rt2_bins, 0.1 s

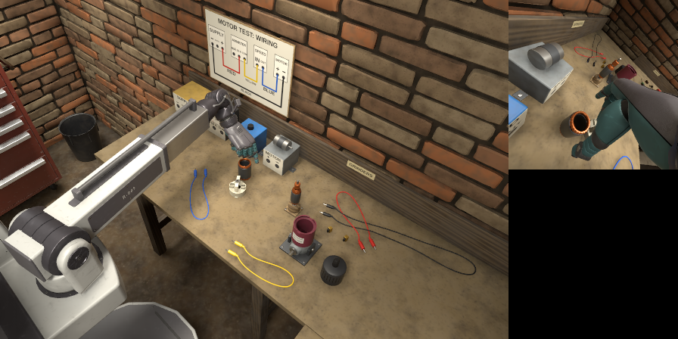R 725 38 970, 0 0 -100, 6 -100 0, 67, tips 15 -9 122, 16 103 119, 6 42 97, -9 31 78, -18 32 70. Base. Camera 23 -653 1957, 50 46 -74, 69 -73 1

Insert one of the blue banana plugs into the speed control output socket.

0 128 128 128 128 128 128 75 128 128 128 128 128 128 128 127 125 128 128 128 128 128 128 128 128 128
